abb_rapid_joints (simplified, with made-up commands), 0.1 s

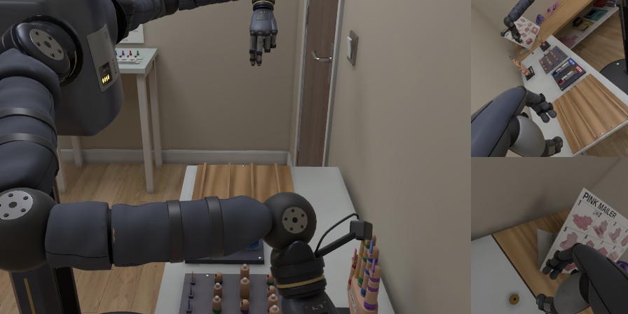R joints 41 65 -44 87 34 -82 83, 542 -547 169, 0 0 -100, 42 -91 0, 31, tips 15 24 124, 24 70 125, 6 70 125, -10 40 66, -21 39 60. L joints 71 80 -60 93 123 -92 -74, 428 401 335, 0 0 -100, 0 100 0, 30, tips 15 -24 124, 24 -69 125, 7 -69 125, -10 -40 66, -21 -39 60. Torso joints 771. Camera 449 -951 699, -5 89 -45, 100 6 0
T_ROB_R: MoveAbsJ [40.6,65.1,-44.3,87.4,34.5,-82.4,82.8], v10, fine, tool0;
T_ROB_R: g_MoveTo 30.8;
T_ROB_R: Set_thumb [15.2,24.1,124.4];
T_ROB_R: Set_index [23.8,70.1,125.5];
T_ROB_R: Set_middle [6.5,69.8,125.4];
T_ROB_R: Set_ring [-9.9,40.0,66.4];
T_ROB_R: Set_little [-21.3,38.8,59.6];
T_ROB_L: MoveAbsJ [70.8,80.5,-60.1,93.4,123.4,-91.8,-73.7], v10, fine, tool0;
T_ROB_L: g_MoveTo 29.9;
T_ROB_L: Set_thumb [15.1,-24.3,124.4];
T_ROB_L: Set_index [23.9,-69.1,125.4];
T_ROB_L: Set_middle [6.7,-69.3,125.3];
T_ROB_L: Set_ring [-9.9,-40.5,65.8];
T_ROB_L: Set_little [-21.4,-38.6,59.8];
Set_torso [770.9];

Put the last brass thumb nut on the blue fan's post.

T_ROB_R: MoveAbsJ [40.1,64.7,-44.5,87.0,34.1,-81.8,82.9], v20, fine, tool0;
T_ROB_R: g_MoveTo 30.9;
T_ROB_R: Set_index [23.8,69.9,125.1];
T_ROB_R: Set_middle [6.5,69.9,125.4];
T_ROB_R: Set_ring [-10.3,40.1,66.4];
T_ROB_R: Set_little [-21.2,39.5,60.1];
T_ROB_L: g_MoveTo 29.6;
T_ROB_L: Set_thumb [15.3,-24.4,124.4];
T_ROB_L: Set_index [23.9,-69.0,125.4];
T_ROB_L: Set_middle [6.7,-69.4,125.3];
T_ROB_L: Set_ring [-10.0,-40.5,65.5];
T_ROB_L: Set_little [-21.1,-38.6,59.9];
